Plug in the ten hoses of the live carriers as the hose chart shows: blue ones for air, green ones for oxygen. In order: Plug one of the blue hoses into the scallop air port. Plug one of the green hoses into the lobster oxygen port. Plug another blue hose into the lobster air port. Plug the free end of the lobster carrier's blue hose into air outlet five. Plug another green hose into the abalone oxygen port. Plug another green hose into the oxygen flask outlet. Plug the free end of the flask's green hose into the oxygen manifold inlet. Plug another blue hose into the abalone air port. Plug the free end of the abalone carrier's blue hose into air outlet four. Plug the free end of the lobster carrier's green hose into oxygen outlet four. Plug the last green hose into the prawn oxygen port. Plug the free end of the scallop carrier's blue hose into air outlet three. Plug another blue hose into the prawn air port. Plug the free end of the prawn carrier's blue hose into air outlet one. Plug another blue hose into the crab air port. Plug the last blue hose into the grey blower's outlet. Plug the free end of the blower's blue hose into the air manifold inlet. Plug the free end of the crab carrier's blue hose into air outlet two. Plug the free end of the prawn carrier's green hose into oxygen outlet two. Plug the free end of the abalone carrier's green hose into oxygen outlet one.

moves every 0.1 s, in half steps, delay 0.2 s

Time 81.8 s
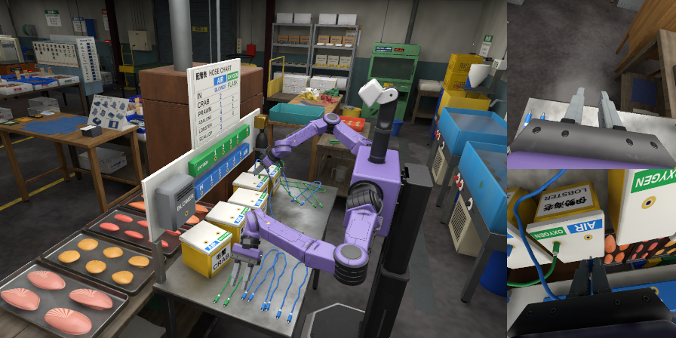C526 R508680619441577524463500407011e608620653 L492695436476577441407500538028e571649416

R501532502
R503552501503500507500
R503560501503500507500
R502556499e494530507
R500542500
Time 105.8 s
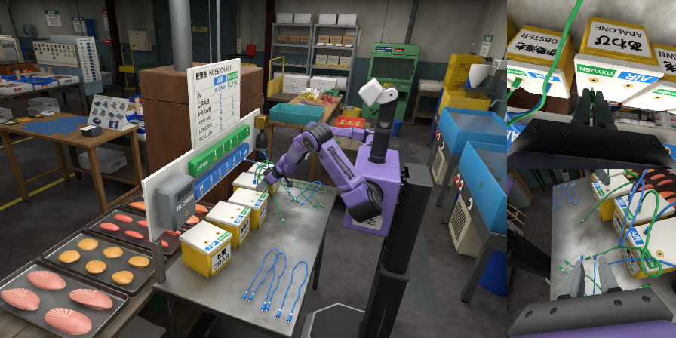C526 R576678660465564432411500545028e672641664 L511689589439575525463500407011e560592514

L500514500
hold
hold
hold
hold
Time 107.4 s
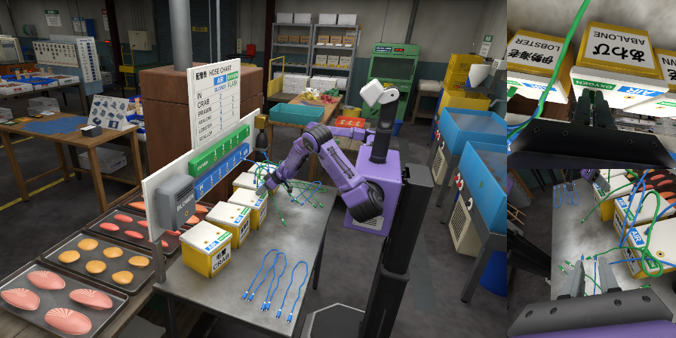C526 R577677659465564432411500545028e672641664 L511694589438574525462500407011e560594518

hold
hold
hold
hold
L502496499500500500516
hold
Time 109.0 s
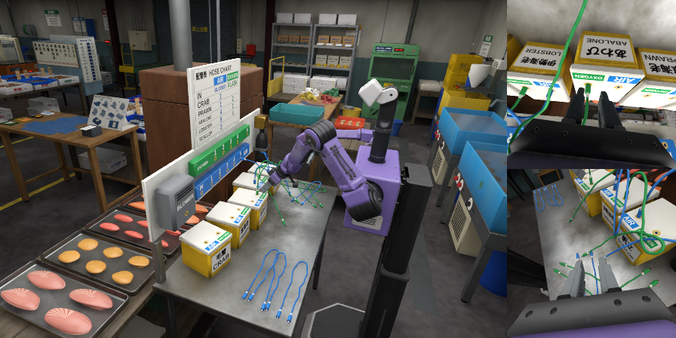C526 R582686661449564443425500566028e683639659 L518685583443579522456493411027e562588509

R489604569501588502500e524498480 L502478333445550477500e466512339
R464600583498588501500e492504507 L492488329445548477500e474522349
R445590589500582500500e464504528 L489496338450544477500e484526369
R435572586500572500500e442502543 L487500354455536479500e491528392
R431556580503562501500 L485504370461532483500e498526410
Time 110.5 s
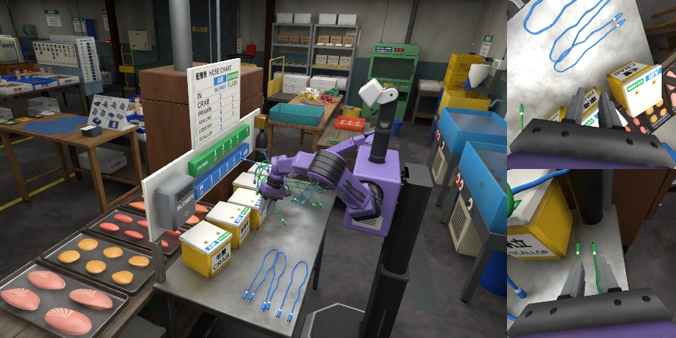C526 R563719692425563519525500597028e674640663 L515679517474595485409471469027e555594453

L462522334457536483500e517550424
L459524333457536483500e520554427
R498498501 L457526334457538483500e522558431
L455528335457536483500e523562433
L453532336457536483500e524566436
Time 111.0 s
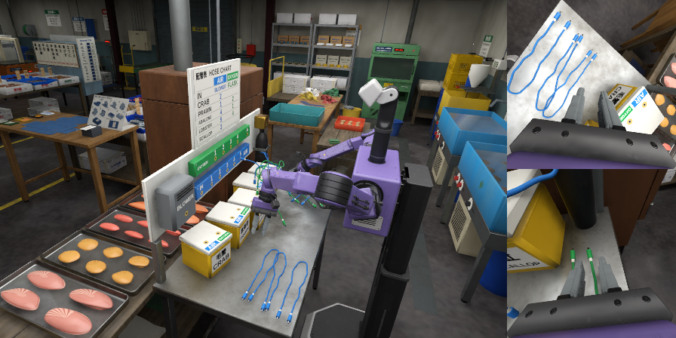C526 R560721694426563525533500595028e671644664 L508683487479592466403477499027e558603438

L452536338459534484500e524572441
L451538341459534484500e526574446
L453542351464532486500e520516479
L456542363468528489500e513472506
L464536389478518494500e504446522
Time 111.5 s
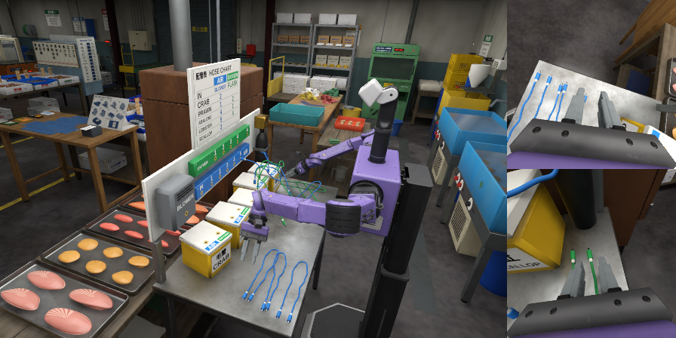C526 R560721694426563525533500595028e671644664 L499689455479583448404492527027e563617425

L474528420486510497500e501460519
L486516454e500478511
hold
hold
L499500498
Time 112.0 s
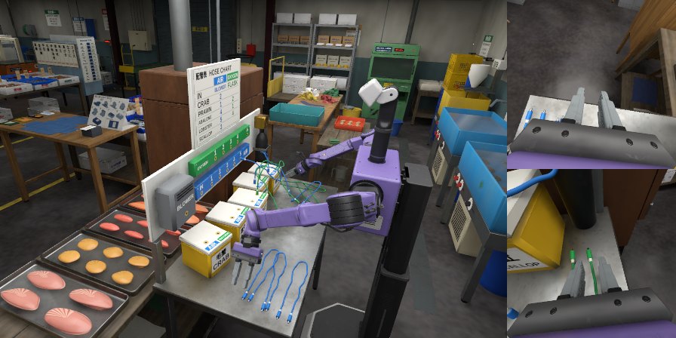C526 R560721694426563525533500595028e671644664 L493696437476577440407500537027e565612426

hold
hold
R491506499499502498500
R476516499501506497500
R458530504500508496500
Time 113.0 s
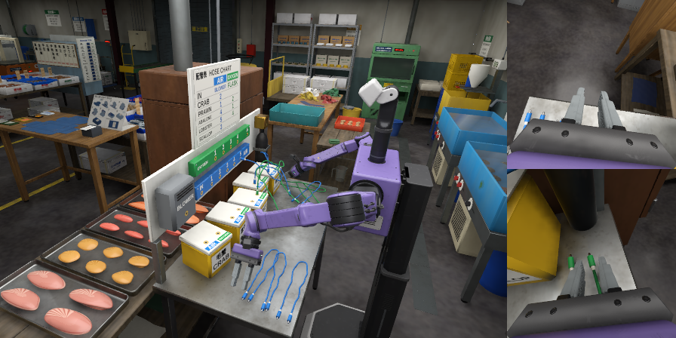C526 R552727695429565528537500593028e663649666 L493696436476576440407500537027e565612426

R494510502
hold
hold
hold
R500500500
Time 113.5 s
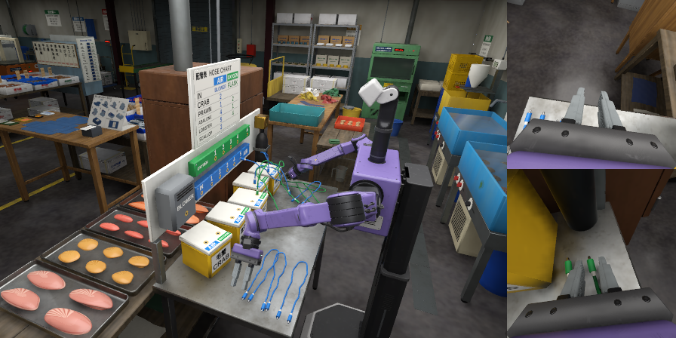C526 R549730696430565529537499593028e659652667 L493696436476576440407500537027e565612426

R500500500500500500472
hold
hold
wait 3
R501484502497502499500
R507468501494504496500
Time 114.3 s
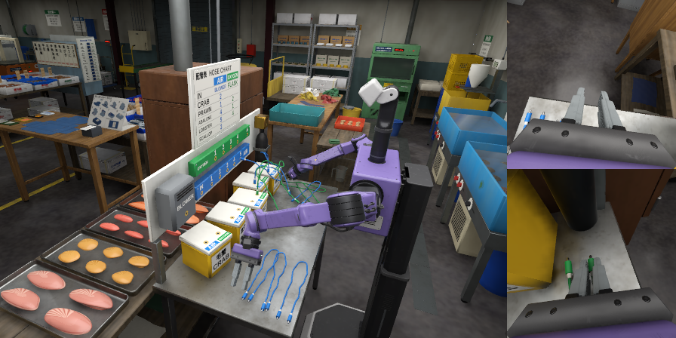C526 R549730696429565529537499593012e659652667 L493696436476576440407500537027e565612426

R533452496481516484500
R568444481465526471500
R600434453449534460500
R620424428441538455500
R624412407438538454500
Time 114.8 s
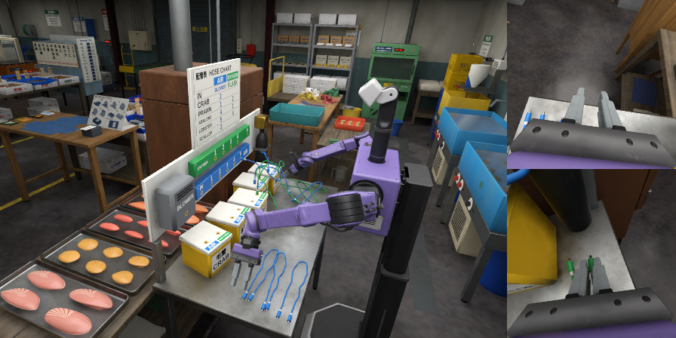C526 R555723696438573528546506588012e663648667 L493696436476576440407500537027e565612426

R622404395441538455500
R611394389443536456500
R600388384446534457500
R587380383448534461500
R576372383450532462500
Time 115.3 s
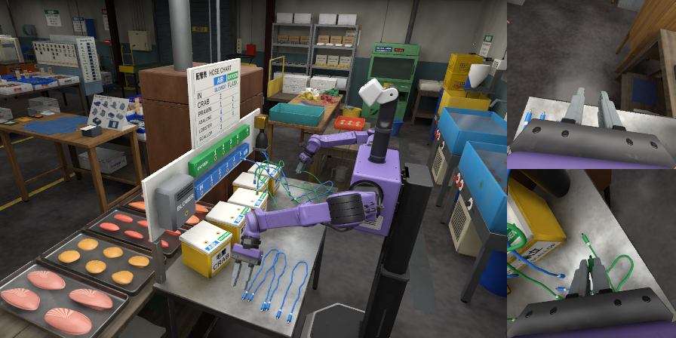C526 R578705678467594507571520568012e677640662 L493696436476576440407500537027e565612426

R563366384452532461500
R553360386453530463500
R538356386455528464500
R526350388456528466500
R513346392459526467500
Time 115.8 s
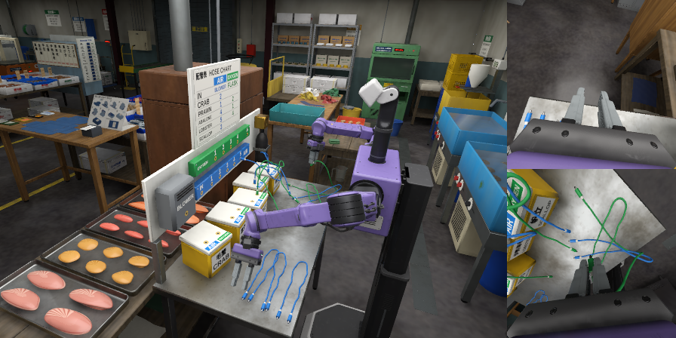C526 R591679655490597480588518544012e680639660 L493696436476576440407500537027e565612426

R501344396459526469500
R488342401463524472500
R476342404465522473500
R463342409469520476500e372470519
R450344414474516478500e370452509
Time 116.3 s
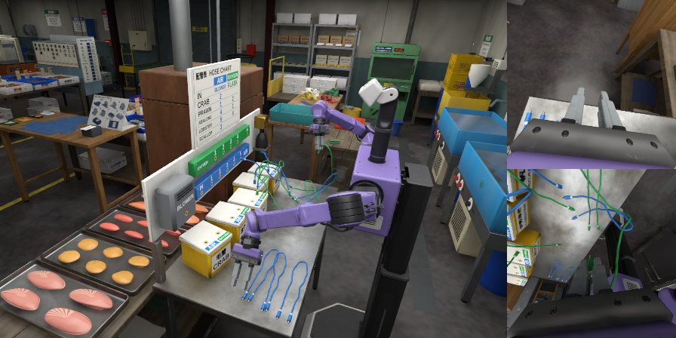C526 R593649635503590456597509524012e667639666 L493696436476576440407500537027e565612426

R432350422e365436496
R416362430491506493500e365420481
R402382443e371418468
R392404457e390416458
R392432479e410422454
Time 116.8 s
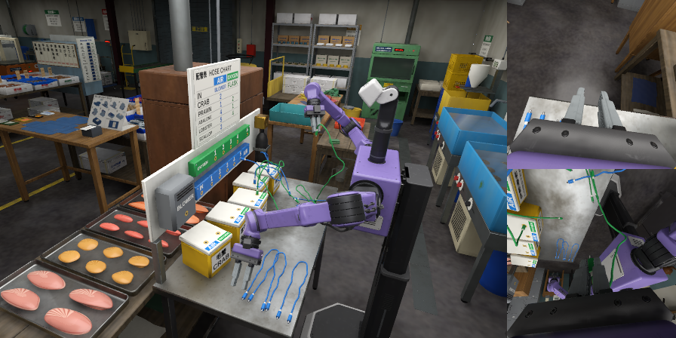C526 R581620619509582444599500515012e641629667 L493696436476576440407500537027e565612426

R398458504501500502500e436426454
R423488544513494510500e479430463
R452510584526484522500e517432472
R476530622542474535500e549436482
R488540647554464543500
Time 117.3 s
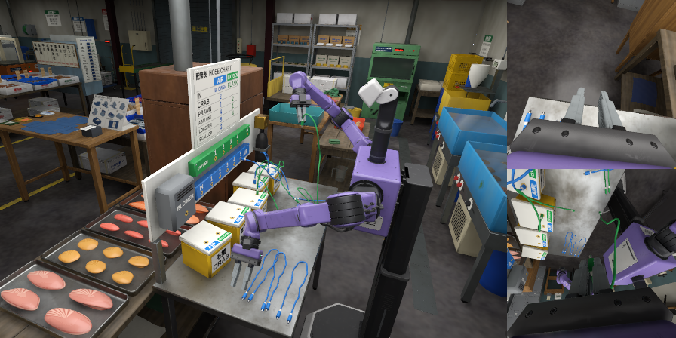C526 R562609618508583446598501517012e625614659 L493696436476576440407500537027e565612426

R487548660562460548500
R482554665566456551500
R476558665568456550500
R470560663568456550500
R465562660568456550500
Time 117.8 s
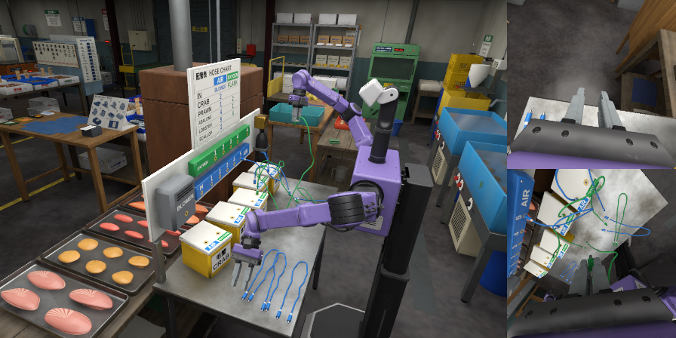C526 R559618646490597478588519545012e635607658 L493696436476576440407500537027e565612426

R460562658566456551500
R454560654567456553500
R449560648566456551500
R444556635564458552500
R444548617560460547500
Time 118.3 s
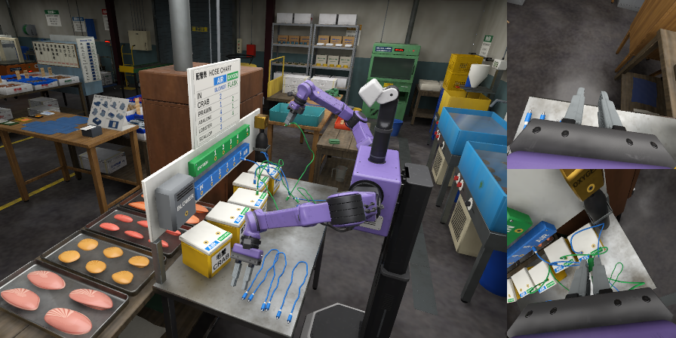C526 R551630677458590513562518576012e646619665 L493696436476577440407500537027e565612426

R451534587549468541500
R461520559538476530500
R476508531523486519500
hold
R495500504
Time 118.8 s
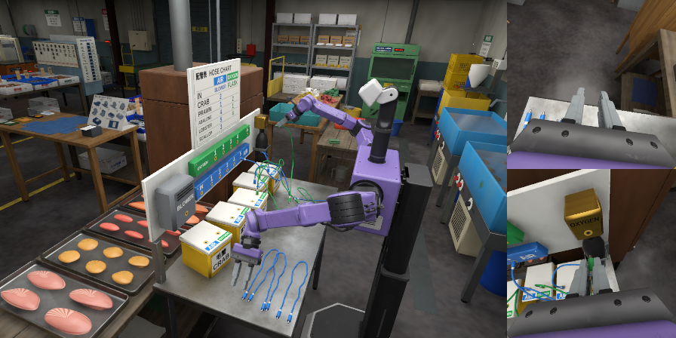C526 R541638696431567527539502592012e656631667 L493696437476576440407500537027e565612426

hold
hold
hold
hold
hold
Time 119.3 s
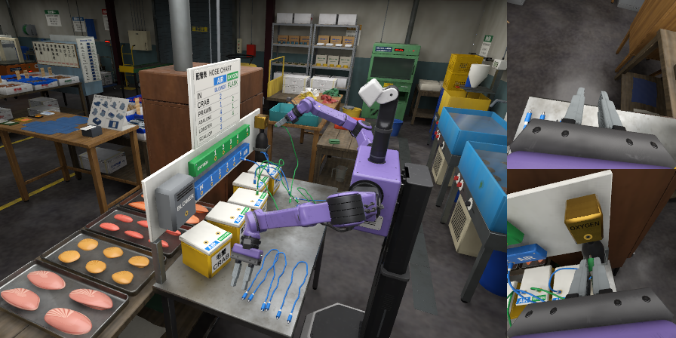C526 R540638697429565528537500593012e657632667 L493696436476576440407500537027e565612426

hold
hold
hold
hold
hold
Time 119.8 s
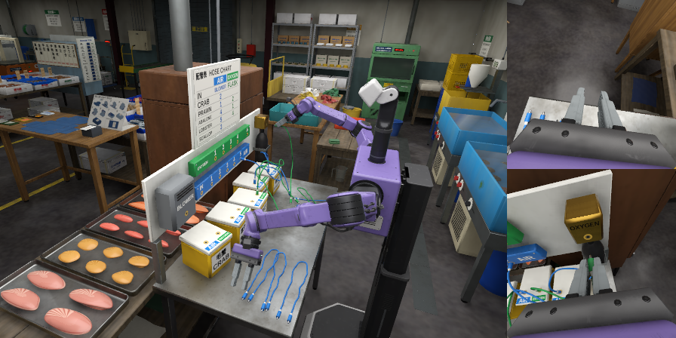C526 R540638698429565528537500593012e657632667 L493696436476576440407500537027e565612426

hold
hold
hold
hold
hold
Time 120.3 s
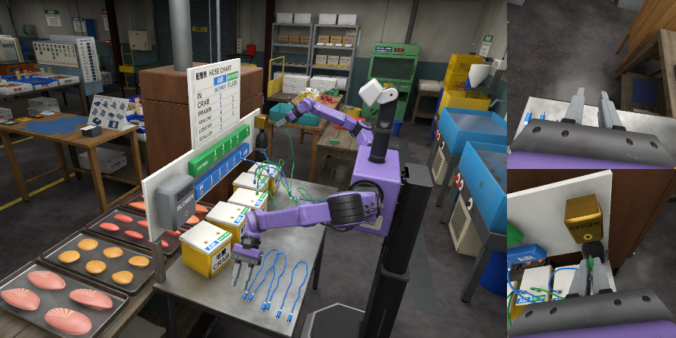C526 R540638698429565528537500593012e656632667 L493696436476576440407500537027e565612426

R485500506
R470498512
R452498519
R444498522502500499500
R450500520
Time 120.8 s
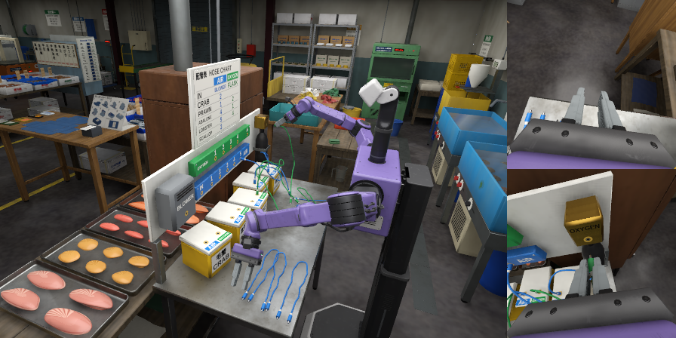C526 R538638699429565528537500593012e655631667 L493696436476576440407500537027e565612426

R461500516
R474500510
R483498507
hold
hold
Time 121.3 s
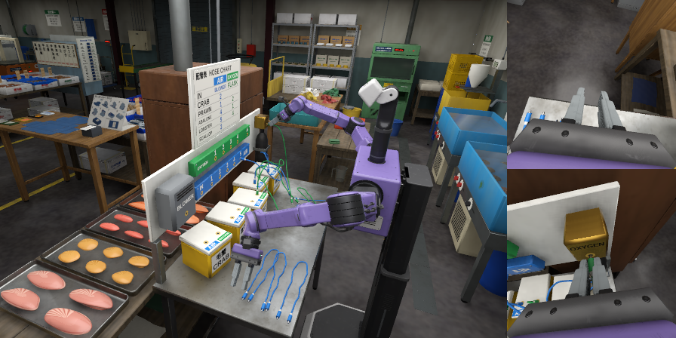C526 R530638702430565528537500593012e646628667 L493696436476576440407500537027e565612426

R493500505
R493500503 L500500500
hold
hold
hold
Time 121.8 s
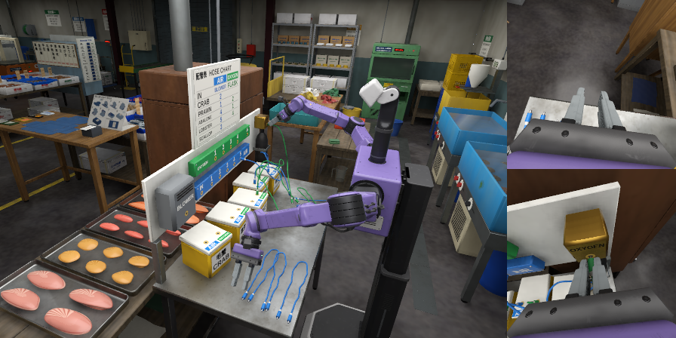C526 R529638702430565528537500593012e645627667 L493696436476576440407500537027e565612426

hold
R487500505
R483500507
R478502509
R476502510501500502500
R476502510
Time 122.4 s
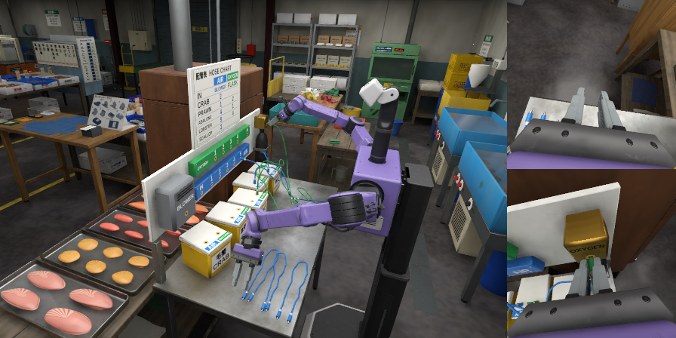C526 R529638702430566528537500593012e644627667 L494695436476576440407500537027e565612426

hold
R494500502
R502498499
R504498499
hold
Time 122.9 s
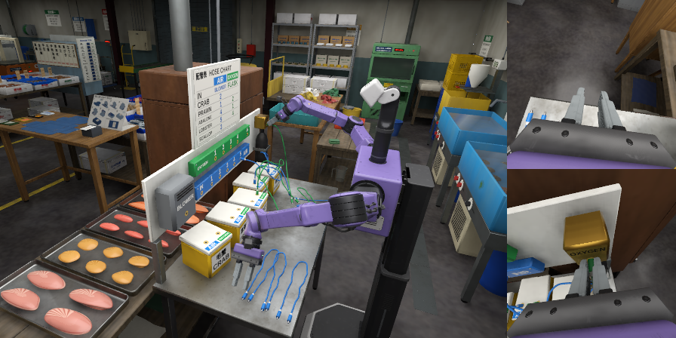C526 R528638703430566528537500593012e643626667 L494695436476576440407500537027e565612426

R504498499 L498500501
L500500500
hold
hold
hold
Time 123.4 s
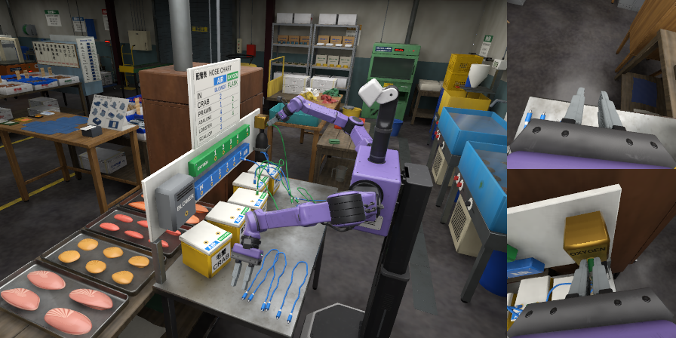C526 R528638703430565528537500593012e644627667 L493696436476576440407500537027e565612426

R504498499500500500516
hold
hold
hold
R502498499
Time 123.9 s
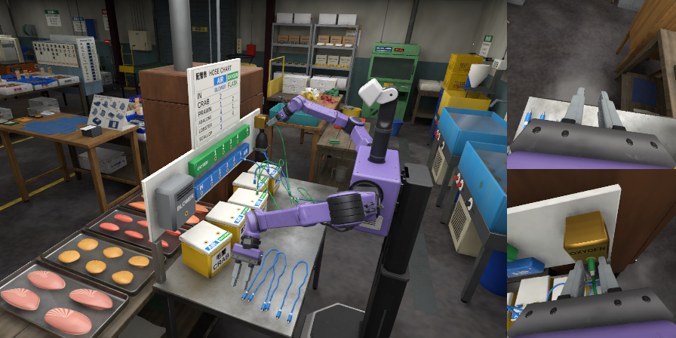C526 R528638702430565529537500593028e645627667 L493696436476576440407500537027e565612426

R511488496
R529474486
R556460467
R576454443501496497496
R580468405503478492500
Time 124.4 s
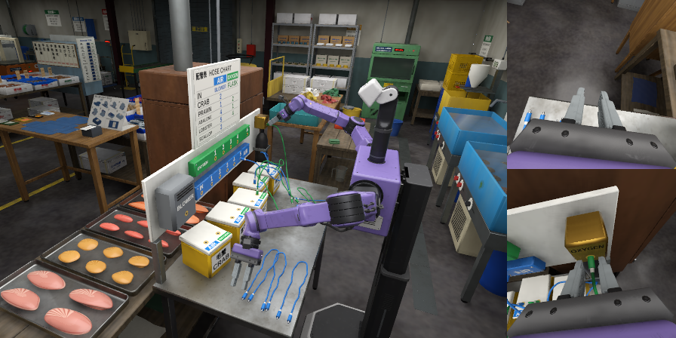C526 R530636701430565529537500593028e646627667 L493696436476576440407500537027e565612426

R571490370505460485500
R554520345507442480500
R543544334507432475496
R535566335509426475500
R535582340509424473500
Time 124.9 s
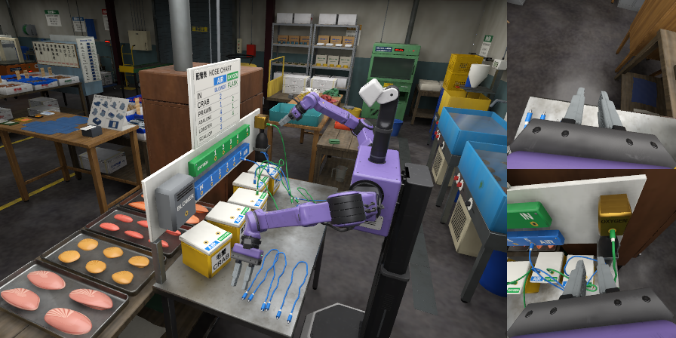C526 R544633680429569516518495598020e658631667 L493696436476576440407500537027e565612426

R534596348509422473500
R533608357509422473500
R531622367508420471500
R529632379510418470500
R527642394510416470500
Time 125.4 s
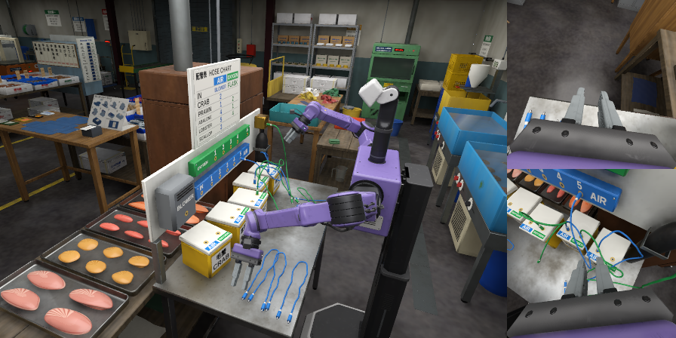C526 R551649650442580488466489593020e661634667 L493696436476576440407500537027e565612426

R526650410510414470500
R524658430510414470500e436498506
R520664447510414470500e421504506
R513668469510414470500e404504502
R508666488510416472500
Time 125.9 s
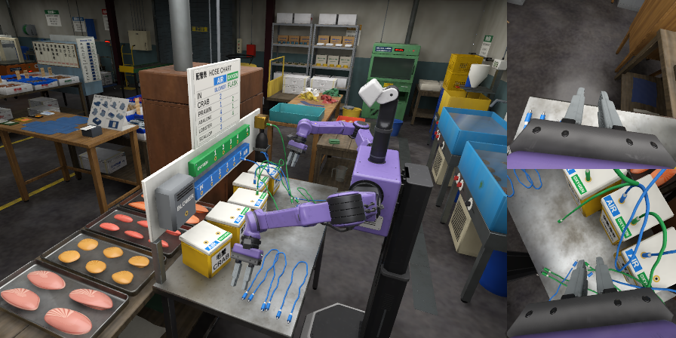C526 R556678631472591469419495559020e654633668 L493696436476576440407500537027e565612426

R504656509510418472500
R501640523509424475500
R501606530507438480500
R503570529506454487500
R504534520503472492500
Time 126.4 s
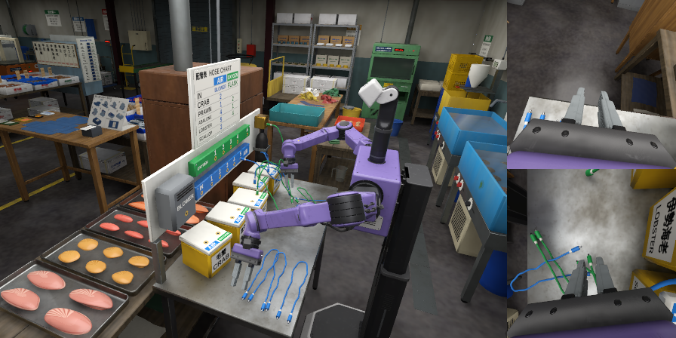C526 R557709630509595470401511507020e633634667 L493696436476576440407500537027e565612426

R503514512
hold
hold
hold
hold
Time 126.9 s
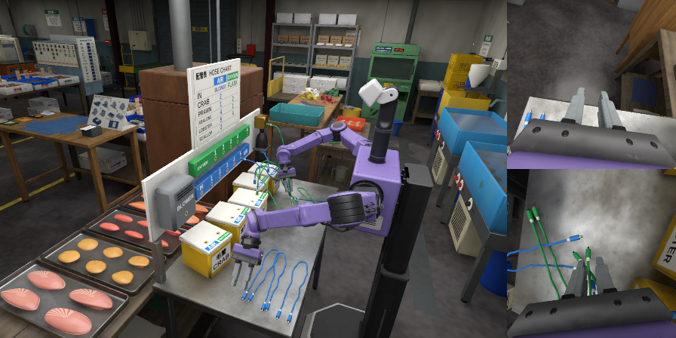C526 R557716634518595473402516490020e624635665 L493696436476576440407500537027e565612426

R504506488504502500500 L500500500
R509516473510504503500
R517534461527508504500
R520546458543512504500
R519552473543512506500
R514552492532508504500
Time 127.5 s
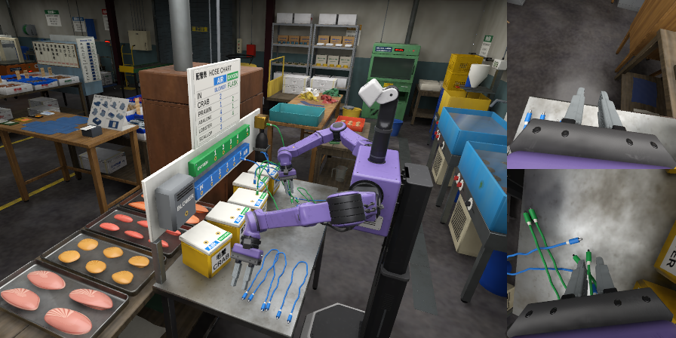C526 R558718631517596478402516493020e624635664 L493696436476576440407500537027e565612426

R511546511517504504500
R507536519507502501500
R504522516
R502512510
R497504503497498503500
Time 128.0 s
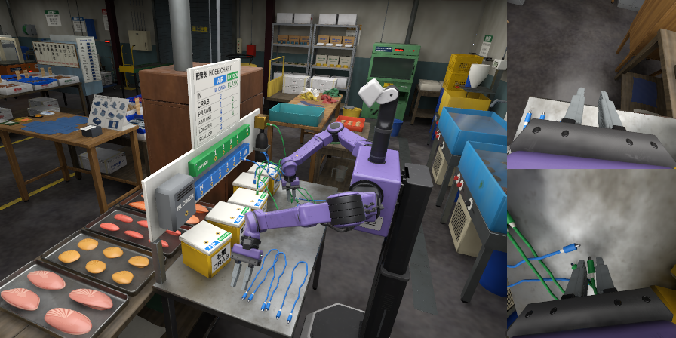C526 R561728629514599497401514501020e621635663 L493696436476576440407500537027e565612426

R494502502490498506500
R492500501477494512500
R492498501465492516500
R492496501464488519500
R494496500473486519500
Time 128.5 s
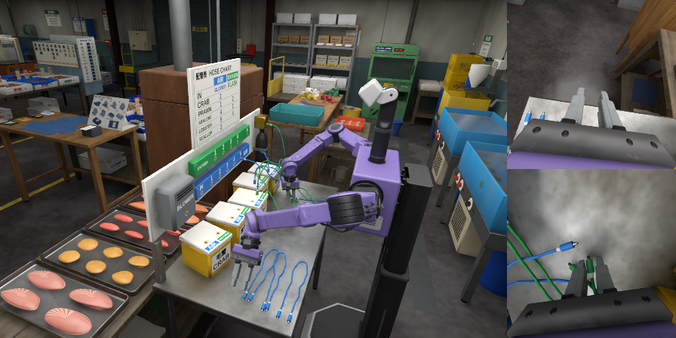C526 R561729630512599493401512500020e623637664 L493696436476577440407500537027e565612426

R496496500484490515500
hold
hold
R500500500498500501480
R501500502500500500500
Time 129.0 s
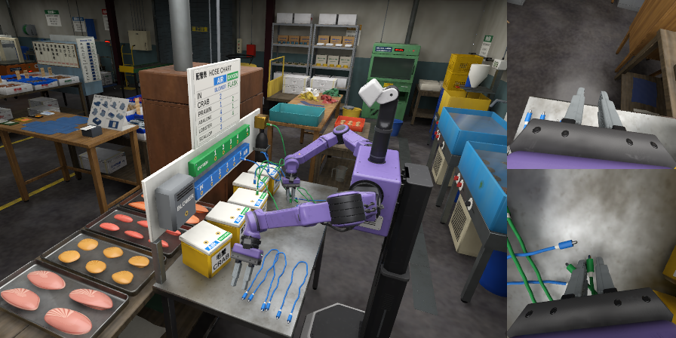C526 R559729630502597477400500492020e631640667 L493696436476576440407500537027e565612426

hold
hold
hold
hold
R500498500
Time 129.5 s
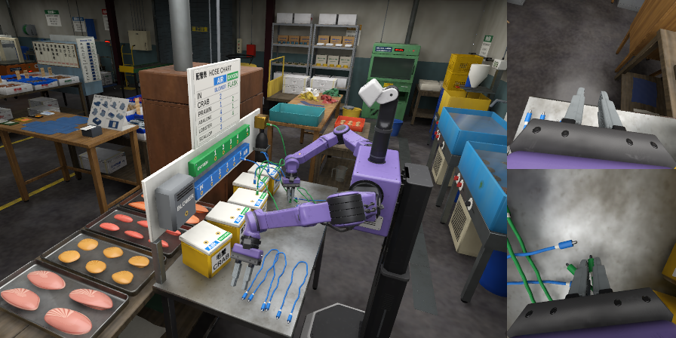C526 R559729630502597477400500492012e631640667 L493696436476576440407500537027e565612426

R499482498500502500500
R500460496498506501500
R503422486492526507500
R504390477489546515500
R503360469485568521500
R498342468482578525500
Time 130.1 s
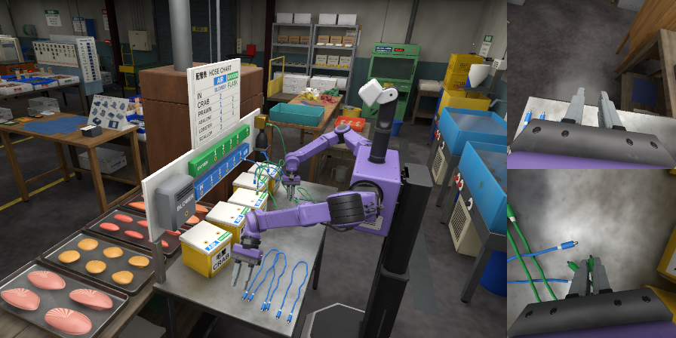C526 R559724629500597476400499495012e633638667 L493696436476576440407500537027e565612426

R486334476478586526500
R472332485478588526500
R456336498478590526500
R440340511479590528500
R425346523477590529500
